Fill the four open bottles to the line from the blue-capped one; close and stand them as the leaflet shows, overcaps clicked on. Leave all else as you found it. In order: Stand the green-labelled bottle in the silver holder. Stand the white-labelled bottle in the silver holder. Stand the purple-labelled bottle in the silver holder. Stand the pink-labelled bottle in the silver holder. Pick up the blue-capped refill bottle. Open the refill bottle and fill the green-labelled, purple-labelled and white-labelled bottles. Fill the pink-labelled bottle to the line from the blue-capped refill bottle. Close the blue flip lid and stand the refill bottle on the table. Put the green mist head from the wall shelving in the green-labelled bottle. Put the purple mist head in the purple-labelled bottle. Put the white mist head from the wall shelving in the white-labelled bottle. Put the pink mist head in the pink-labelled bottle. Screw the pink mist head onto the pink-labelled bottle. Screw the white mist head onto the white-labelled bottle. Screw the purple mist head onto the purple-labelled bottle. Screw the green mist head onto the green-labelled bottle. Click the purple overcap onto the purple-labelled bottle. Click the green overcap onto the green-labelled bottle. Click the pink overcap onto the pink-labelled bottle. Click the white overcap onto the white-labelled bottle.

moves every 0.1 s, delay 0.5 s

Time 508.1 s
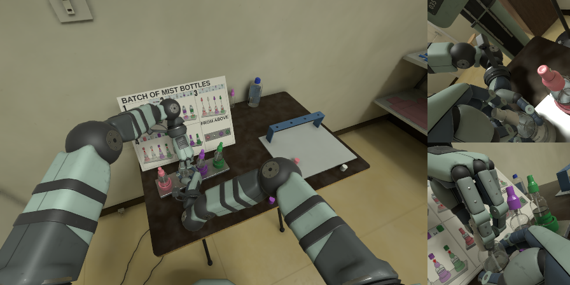C548 R467650350430524567569500572019t514522605i520553604m506556605r492536547e534590305 L470638348500600500452500588009t515473604i524447605m505456604r491463547e442566308 E500548

hold
hold
hold
hold
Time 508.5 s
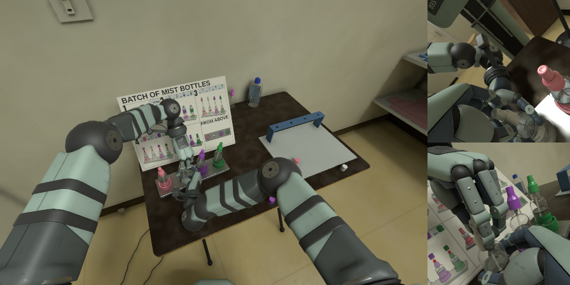C548 R467650350430524567569500572019t514522605i520553604m506556605r492536547e534590305 L470638348500600500452500588009t515473604i524447605m505456604r491463547e442566308 E500548

hold
hold
hold
hold
